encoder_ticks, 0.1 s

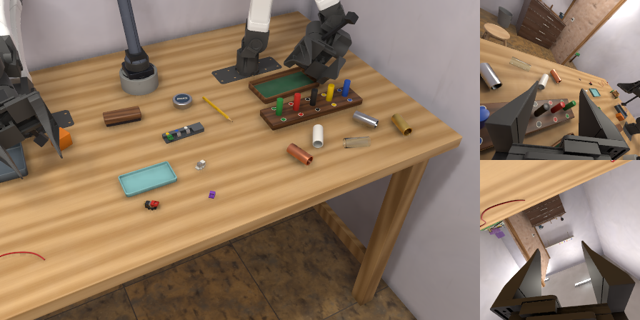R joints -13 -50 164 -10 70 7, 348 -303 131, 96 13 -23, -8 98 20, 75. L joints -61 5 145 59 13 88, 303 372 125, 79 -57 -20, -45 -77 45, 75. Camera 1088 -295 756, -64 36 -68, 47 88 3
1895,1485,3912,1933,2840,2125,75,1359,2107,3699,2717,2197,3048,75

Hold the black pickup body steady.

1895,1485,3912,1933,2840,2125,75,1359,2107,3699,2717,2197,3048,75
